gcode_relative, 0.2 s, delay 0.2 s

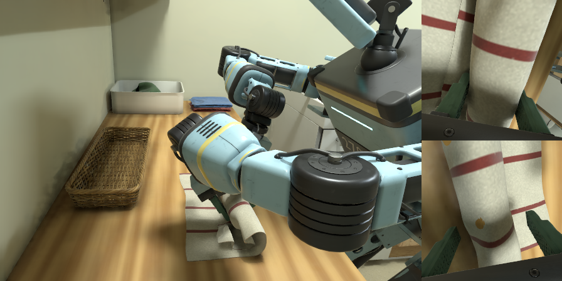R 435 -64 59, 32 -1 -95, 95 -1 32, 87. L 444 65 41, -54 1 -84, -84 0 54, 53. Base. Camera 596 616 429, -13 -92 -37, -99 12 5

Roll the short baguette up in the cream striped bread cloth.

T1 G91 G1 X3.5 Y0.0 Z-6.3 A0.1 B-5.5 C0.5 S78.3
T2 G91 G1 X0.6 Y0.4 Z0.2 A-0.1 B5.4 C0.1 S48.6
